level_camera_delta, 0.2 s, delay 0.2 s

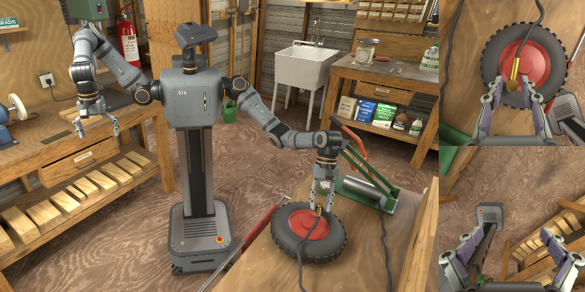R -430 499 868, 0 100 0, -99 0 -11, 106. L 345 693 716, -8 91 -40, -98 0 21, 37. Camera 814, 0 53 85, 100 1 0

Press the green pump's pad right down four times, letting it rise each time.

R500498499500500500501 L499498500500500500503
